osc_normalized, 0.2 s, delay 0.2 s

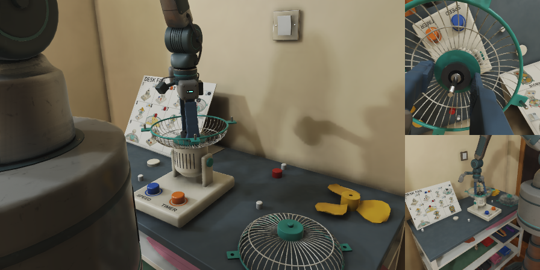R 472 264 186, 3 6 -100, 40 91 7, 70. Base. Camera 12 -460 464, 54 77 -33, 81 -59 -4

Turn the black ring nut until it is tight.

[-0.075, -0.023, -0.002, -0.003, -0.007, 0.666, -0.55, 0.000, 0.000, 0.000]
